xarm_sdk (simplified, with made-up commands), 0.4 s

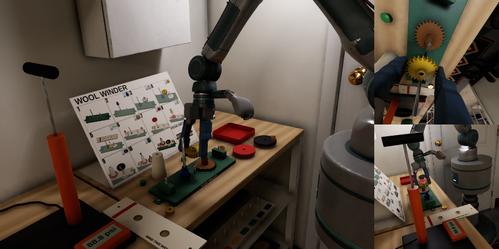R 436 263 94, -18 31 -93, -98 -9 16, 63. Base. Camera -129 870 517, 66 -65 -37, -71 -70 -6
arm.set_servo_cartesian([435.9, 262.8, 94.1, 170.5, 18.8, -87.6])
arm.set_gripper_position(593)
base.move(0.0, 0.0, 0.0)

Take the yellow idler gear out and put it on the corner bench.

arm.set_servo_cartesian([494.3, 218.3, 109.1, 170.4, 19.3, -116.7])
arm.set_gripper_position(482)
base.move(0.2, 0.0, 0.0)
